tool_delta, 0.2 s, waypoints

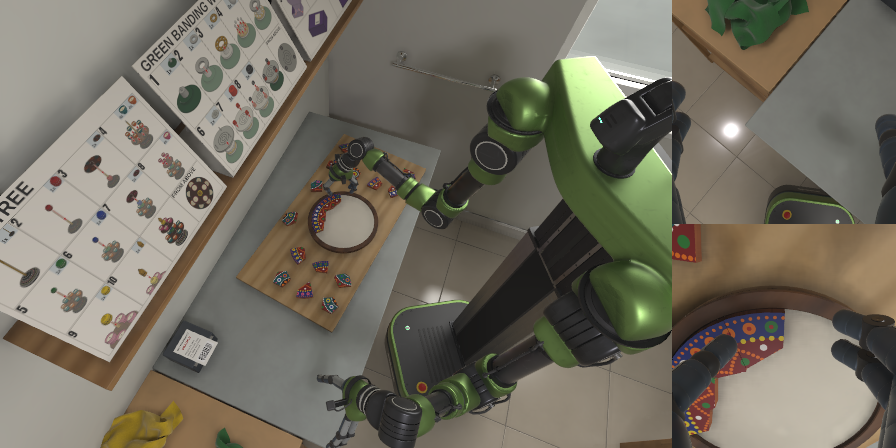R 23 1286 924, 0 100 0, 96 -1 26, 66, tips 0 -42 145, 12 41 147, -12 41 147. L -14 1042 114, -56 82 -13, -22 0 98, 126, tips 0 75 145, 12 -74 147, -12 -74 147. Base. Camera 1357, 0 86 51, 100 0 0

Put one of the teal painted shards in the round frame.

R527562500500500506501t500500500i500501500m500500500 L500500500500500500500 B500500500
